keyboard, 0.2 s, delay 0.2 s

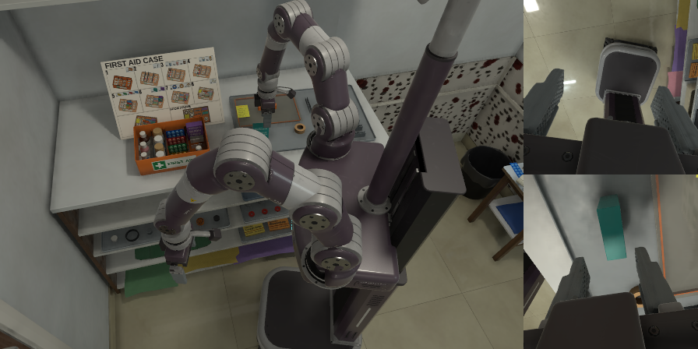R 39 1055 1069, 0 100 -1, -11 1 99, 50. L -179 955 440, 0 100 0, 10 0 99, 94. Base. Camera 1168, 2 80 61, 100 -2 0

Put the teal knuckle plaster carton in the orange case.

R> a8 f13 w2 x5
